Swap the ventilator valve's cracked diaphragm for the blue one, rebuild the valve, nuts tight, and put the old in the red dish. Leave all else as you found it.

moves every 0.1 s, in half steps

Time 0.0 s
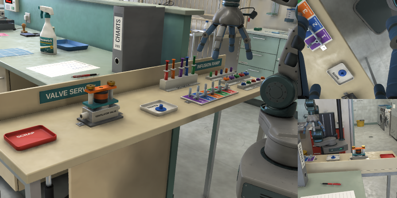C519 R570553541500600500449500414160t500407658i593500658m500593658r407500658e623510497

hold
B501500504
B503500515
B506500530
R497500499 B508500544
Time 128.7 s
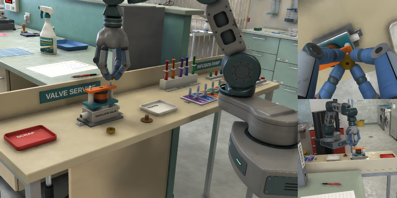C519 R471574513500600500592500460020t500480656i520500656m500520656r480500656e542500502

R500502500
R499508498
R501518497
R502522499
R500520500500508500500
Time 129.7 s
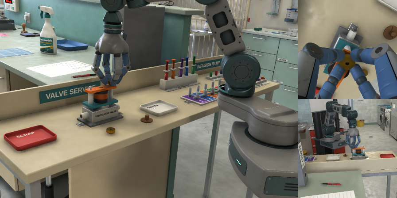C519 R471579512500600500534500406020t500480656i520500656m500520656r480500656e541500501

R500502500500622500500
R500502500500620500500
R500502500500620500500
R500502500499622498500e497498499
R500502500499622498500
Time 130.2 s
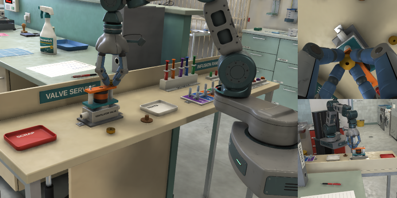C519 R471579512500600500430500428020t500480656i520500656m500520656r480500656e540498500

R500502500500620500500
R500502500500620500500
R500502500500620500500
R500502500500622500500
R500502500500622500500
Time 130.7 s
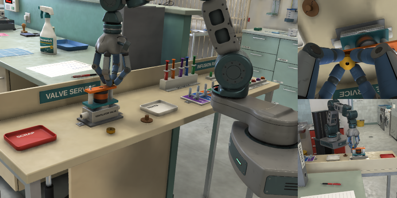C519 R471579512500600500405500532020t500480656i520500656m500520656r480500656e539497497

R500502500500620500500e497498495
R500502500500620500500
R500502500500622500500
R500502500500622500500i481499490r519499490
R500502500500620500500
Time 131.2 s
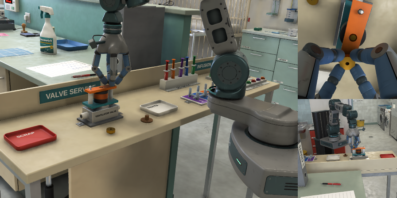C519 R471579512500600500487500599020t500480656i520500656m500520656r480500656e538496495

R500502500500620500500
R500502500500622500500
R500500500500622500500e498498490
R500500500500620500500t500508496i486499493m500486493r515499493
R500498500500620500500t500503499i495500498m500495498r505500498
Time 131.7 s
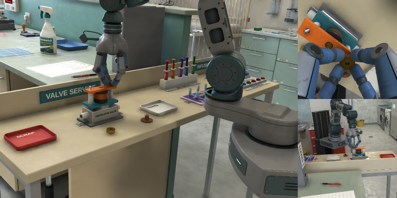C519 R471579513500600500584500555020t500480656i520500656m500520656r480500656e537495491

R502498499500606500500t500499500i501500500m500501500r499500500
R502498499500522500500t500497500i503500500m500503500r497500500
R500496500500432500500t500495500i505500500m500505500r495500500
R500498500500390500500t500492500i508500500m500509500r491500500
R499500498500382500500t500492501i508500501m500507501r493500501e507504519
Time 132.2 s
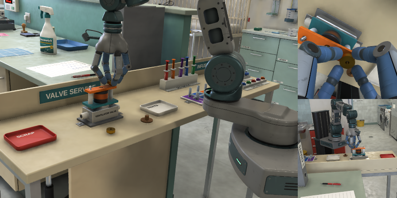C519 R471578512500600500582500557032t500474656i525500657m500525657r475500656e537495491

R500500500500380500500t500495501i505500501m500505501
R501498502500380500500
R500500500500382500500
R499500498500382500500m500501500r499500500
R498500501498382501500
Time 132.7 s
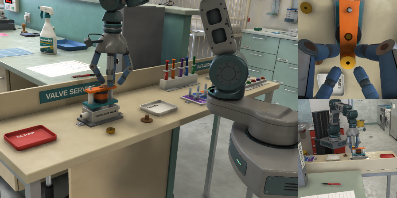C519 R471578512500600500486500599041t500469657i530500658m500530657r470500657e538496494

R501500502498382501500
R500500500500380500500
R500500500500380500500
R500500500500382500500e505506515
R500500500500382500500
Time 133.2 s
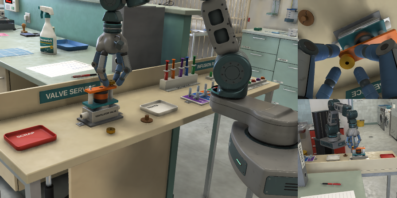C519 R471578512500600500405500532042t500469657i530500658m500530657r470500657e539497497

R500500500500382500500
R499500498500382500500
R500500500500382500500
R501500502500382500500
R500500500500380500500
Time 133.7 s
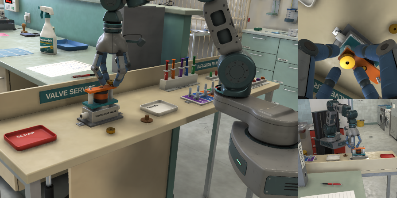C519 R471578512500600500428500430042t500469657i530500658m500530657r470500657e540498500

R499500498500380500500
R500498500500382500500
R500500500500382500500
R500500500500382500500e504508509
R500500500501382502500t500506500i494500500m500494500r505500500
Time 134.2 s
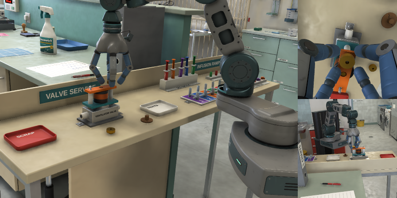C519 R470578512500600500530500405042t500469657i530500658m500530657r470500657e540500501

R503500501501382502500t500512500i488500500m500488500r511500500
R500502500500388500500t500512500r511500500
R499502498500430500500t500503499i494500498m500494498r506500498
R499502498500474500500t500507496i488500494m500489494r511500494
Rt500511493i481500489m500482489r518500490
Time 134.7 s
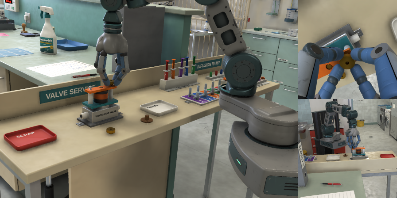C519 R471578512500600500587500451023t500478657i521500657m500521657r479500657e541500502

Rt500513493i480500489m500482490r518500490
R500498500500510500500r517500491
R500498500500550500500t500511495
R500498500500594500500
R500498500500616500500
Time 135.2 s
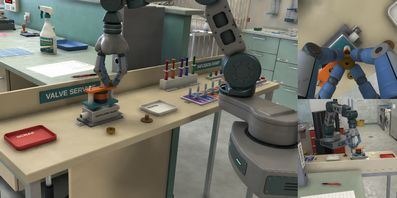C519 R471579512500600500573500431021t500480656i520500656m500520656r480500656e541500502

R500498500500622500500
R500498500500622500500e500498500
R500498500500622500500
R500498500500620500500
R500498500500620500500
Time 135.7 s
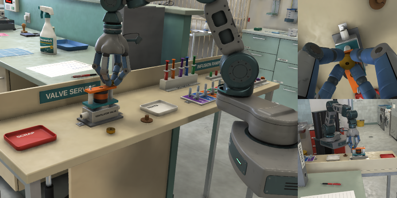C519 R471579512500600500460500409021t500480656i520500656m500520656r480500656e540499500

R500498500500622500500
R500498500500622500500
R500498500500620500500
R500498500500620500500
R500498500500622500500e498500496
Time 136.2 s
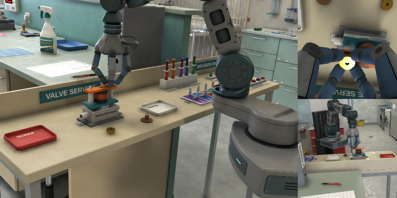C519 R471579512500600500400500496021t500480656i520500656m500520656r480500656e539497498

R502498499500622500500
R502498499500620500500
R500498500500620500500
R502498499500620500500
R502498499500622500500
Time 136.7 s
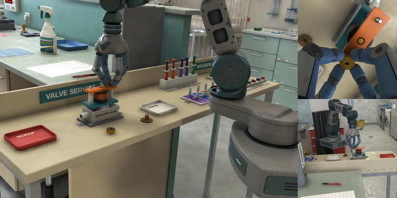C519 R471579512500600500453500589021t500480656i520500656m500520656r480500656e539496496

R502498499500622500500
R502498499500620500500
R502498499500620500500e498498492
R502498499500622500500
R500496500500622500500
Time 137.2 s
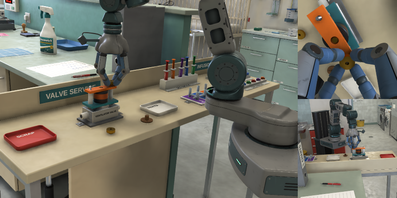C519 R471579513500600500550500586021t500480656i520500656m500520656r480500656e538496492

R499496498500620500500t500508496i485499493m501487494r513499494
R499496498500620500500t500503499i495500498m500496498r504500498
R499496498500604500500t500499500i501500500m500501500r499500500
R499494498502522499500t500497500i503500500m500503500r497500500e503498501
R500494500502432499500t500495500i505500500m500504500r495500500
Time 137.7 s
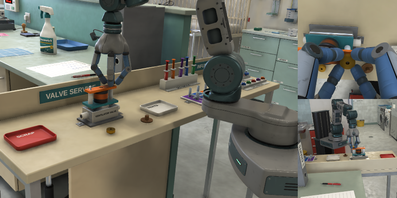C519 R471579512500600500600500505024t500479656i522500657m500522657r478500656e536495489

R503498501500388500500t500492501i508500500m500507500r493500501
R500500500498378501500r493500501
R500500500500378500500m500505501
R501500502500380500500t500498500
R500500500500380500500
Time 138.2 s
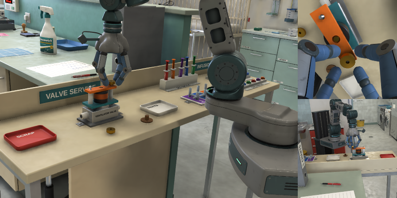C519 R471578512500600500547500588039t500471657i530500657m500529657r471500657e538495493

R500500500500378500500t500499500m500501500
R500500500500378500500r499500500e507506519
R500500500500380500500
R501500502500380500500
R499500498499380498500
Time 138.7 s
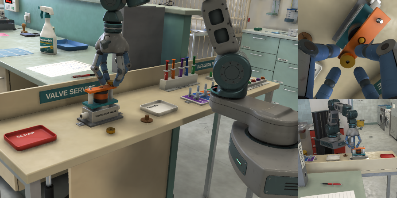C519 R471578513500600500432499574041t500470657i530500657m500530657r469500657e539497497

R499500498499380498500
R500500500500380500500
R501500502500380500500
R500500500500378500500
R500500500500378500500
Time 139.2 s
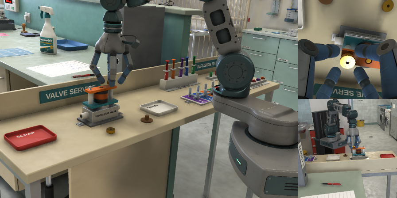C519 R471578512500600500404500471041t500470657i530500657m500530657r469500657e540498499

R500500500500380500500
R500500500500380500500
R500500500500380500500e503510512
R500500500500380500500
R502498499500380500500
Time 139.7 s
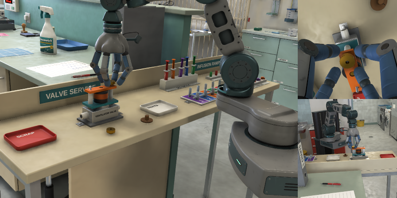C519 R471578512500600500474500404041t500470657i530500657m500530657r469500657e541499501

R499500498500380500500
R500500500500380500500t500505500i494500500m500495500r505500500
R501500502500378500500t500511500i488500500m500489500r511500500
R500502500500386500500t500511500m500488500r511500500
R499502498500430500500t500502499i497500499m500497499r503500499
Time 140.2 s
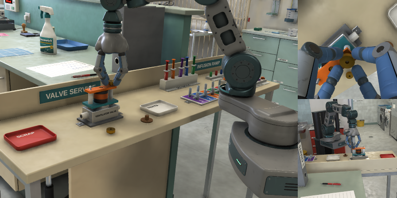C519 R471578512500600500581500442025t500478658i522500658m500522657r477500657e541500502

R500500500501474502500t500505497i491500496m500492496r508500496
Rt500510494i484500491m500485491r515500492
R500500500t500513494i480500489m500481490r519500490
R500500500500510500500i481500490
R500498500500550500500t500507497i488500494m500489495r512500495
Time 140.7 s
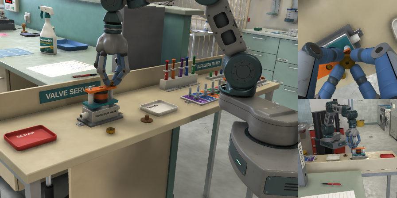C519 R471579512500600500586500449021t500480656i520500656m500520656r480500656e541500502

R500498500500594500500
R500498500500616500500t500508497i487500494m500488494r513500494
R500498500500622500500t500509496i485500492m500485493r515500492e498500501
R500498500500622500500t500511495i483500491m500483492r517500491
R500498500500622500500i481500490m500482491r518500491
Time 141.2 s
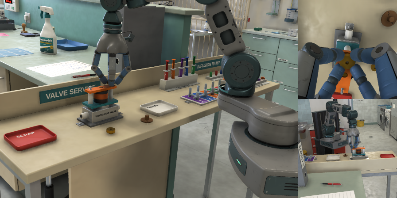C519 R471578512500600500514500401021t500480656i520500656m500520656r480500656e541500501

R500500500500622500500
R500498500500620500500
R500498500500620500500
R500500500500620500500
R500498500498622501500
